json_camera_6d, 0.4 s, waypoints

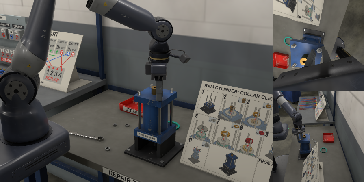R 77 15 1117, 2 93 36, -12 36 -93, 24. Base. Camera 665, -2 -93 -36
{"arm": {"position": [0.077, 0.015, 1.117], "rotation": [0.992, 0.026, -0.121, -0.123, 0.359, -0.925], "gripper": 0.024}, "base": [0.000, 0.000, 0.000]}

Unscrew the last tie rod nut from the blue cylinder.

{"arm": {"position": [0.077, 0.014, 1.117], "rotation": [0.558, 0.296, -0.776, -0.830, 0.213, -0.516], "gripper": 0.024}, "base": [0.000, 0.000, 0.000]}
